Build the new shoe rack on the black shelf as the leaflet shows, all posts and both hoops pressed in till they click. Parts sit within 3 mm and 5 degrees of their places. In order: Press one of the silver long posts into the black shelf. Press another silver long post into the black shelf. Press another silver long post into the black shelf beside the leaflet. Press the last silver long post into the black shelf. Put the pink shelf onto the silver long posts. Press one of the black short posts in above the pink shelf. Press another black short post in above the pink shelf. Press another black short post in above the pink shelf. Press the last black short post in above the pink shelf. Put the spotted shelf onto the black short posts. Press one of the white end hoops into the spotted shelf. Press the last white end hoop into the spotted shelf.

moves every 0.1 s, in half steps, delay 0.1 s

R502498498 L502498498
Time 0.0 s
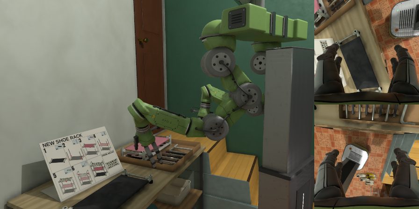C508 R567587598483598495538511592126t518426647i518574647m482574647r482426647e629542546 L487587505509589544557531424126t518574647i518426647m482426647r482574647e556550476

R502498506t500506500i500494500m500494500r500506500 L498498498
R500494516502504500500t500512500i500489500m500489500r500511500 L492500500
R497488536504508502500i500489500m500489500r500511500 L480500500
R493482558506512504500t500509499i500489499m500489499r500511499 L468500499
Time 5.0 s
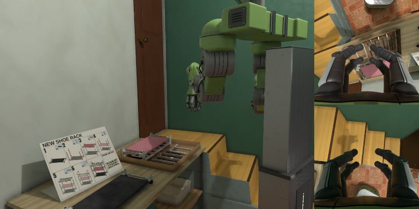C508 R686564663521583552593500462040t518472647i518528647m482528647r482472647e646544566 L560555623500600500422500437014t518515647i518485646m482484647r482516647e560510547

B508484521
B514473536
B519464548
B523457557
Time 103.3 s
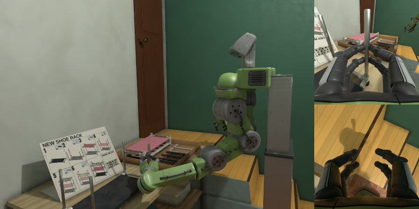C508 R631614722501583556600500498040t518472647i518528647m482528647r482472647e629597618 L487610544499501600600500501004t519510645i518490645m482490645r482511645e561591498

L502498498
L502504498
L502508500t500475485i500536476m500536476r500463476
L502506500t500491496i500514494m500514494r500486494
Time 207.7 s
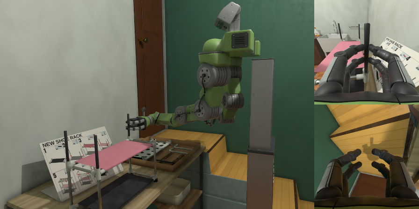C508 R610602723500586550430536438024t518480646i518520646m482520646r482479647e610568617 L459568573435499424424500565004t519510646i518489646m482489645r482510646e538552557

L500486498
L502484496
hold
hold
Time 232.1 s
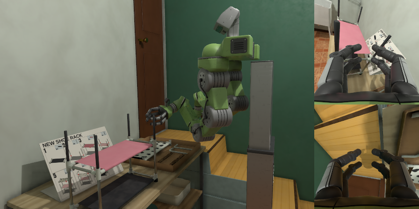C508 R578601711499593537436528428024t518480646i518520646m482520646r482479647e604565618 L488561574420528447440462570023t518520646i518480647m482480646r482520646e558572537

R446500477494494498500 L477542544538502497500
R446502477492496498500 L479542544538500495500
R448502477492496500500 L481542544538498493500
R448504477492496500500 L485540544538496493500
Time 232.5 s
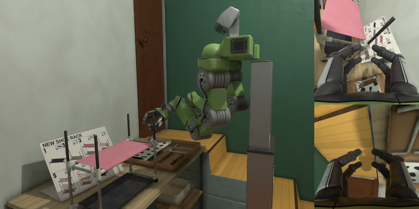C508 R567602706499595532439525425024t518480646i518520646m482520646r482479647e601564620 L483570584421544457438447558023t518520646i518480647m482480646r482520646e555570542

R448504475492496500500 L487540542538494491500
R446504477492496500500 L489542542538492491500
R448506477492496500500 L493542540536490489500
R448506477494494500500 L495540538536488487500
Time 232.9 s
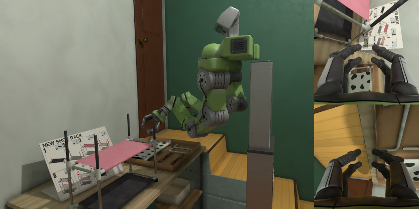C508 R555604702499596527441521422024t518480646i518520646m482520646r482479647e597563622 L480580594427559466432438538023t518520646i518480647m482480646r482520646e552569546

R446504475494494500500 L497540538534486487500
R446506475492496498500 L499540538532486487500
R448506477492496498500 L501540536532484485500
R448508477492496500500 L503538534532482485500
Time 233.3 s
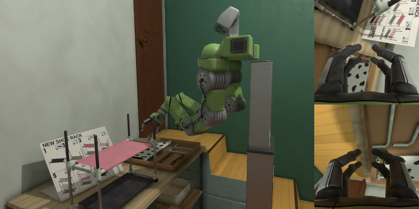C508 R544605698500598522444518419024t518480646i518520646m482520646r482479647e592562625 L480589603437573475423438516023t518520646i518480647m482480646r482520646e549567550

R448506477494496500500 L505536532530480485500
R448508477494496500500 L507534532528480482500
R448508477492496500500 L509534530526480480500
R448510477492496500500 L512532528524478480500
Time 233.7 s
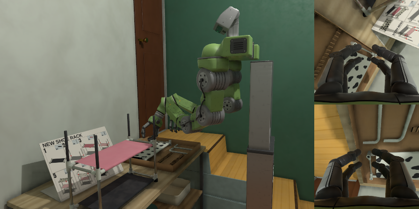C508 R533608693500599517447514417024t518480646i518520646m482520646r482479647e586560627 L481597610449584483415447491023t518520646i518480647m482480646r482520646e546564553

R448510477494496500500 L512532526524476480500
R448510477494494500500 L514530526522474480500
R448510477492494500500e466482513 L516526524520474480500
R452510479492496500500e466480513 L518526522518474478500
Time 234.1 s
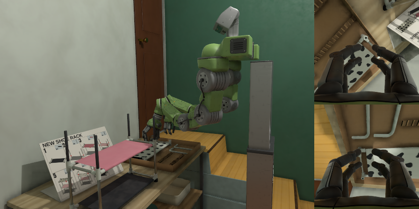C508 R522610689501599511450510414024t518480646i518520646m482520646r482479647e579558630 L485604617464593489413463468023t518520646i518480647m482480646r482520646e542562556

R454510479494496500500 L518526520516474478500
R458510479494496500500 L520526518514472476500
R460508481 L522524516512472476500
R466508485496498500500 L520522514510472478500
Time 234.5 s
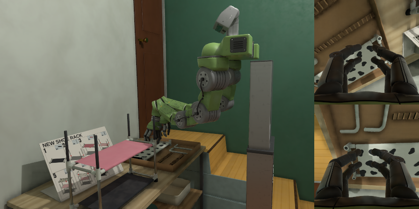C508 R512613685502600506452506413024t518480646i518520646m482520646r482479647e572555632 L489610622482598494417481448023t518520646i518480647m482480646r482520646e539558558

R476506488496498500500 L520520512508476480500
R484502490 L516514508506482484500
R488502492498498502500 L512510502504488488500
R490498494 L506504500504492494500
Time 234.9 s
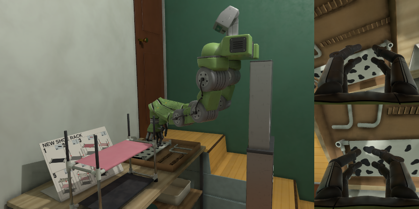C508 R507615683502600504453504412024t518480646i518520646m482520646r482479647e568554633 L493615624495600496425494435023t518520646i518480647m482480646r482520646e536556560

hold
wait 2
L502498498
hold
hold
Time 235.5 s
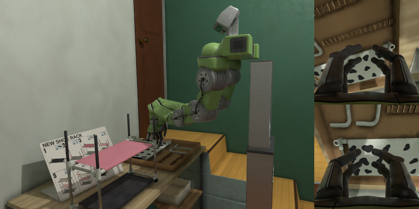C508 R506615683501600503453503412024t518480646i518520646m482520646r482479647e567553634 L493615625497600498426496433023t518520646i518480647m482480646r482520646e536556560

L502498496
hold
hold
hold
B502496500
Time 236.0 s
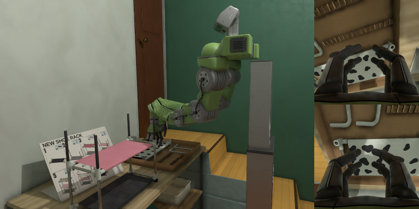C508 R506615683501600503453503412024t518480646i518520646m482520646r482479647e567553634 L493615625497600498426496433023t518520646i518480647m482480646r482520646e536556560

B508486500
B516472500
B522461500
R502508512 B525454500
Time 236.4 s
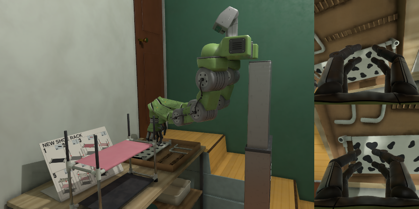C508 R505613690501600504453504412024t518480646i518520646m482520646r482479647e567553640 L493614632497600499426497433023t518520646i518480647m482480646r482520646e535556566

B525454500
B522461500
B515474501
B506489501
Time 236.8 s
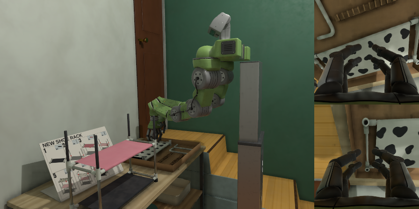C508 R505616714501600502453503412024t518480646i518520646m482520646r482479647e566553661 L493616656497600497426496433023t518520646i518480647m482480646r482520646e535556587

hold
hold
hold
hold
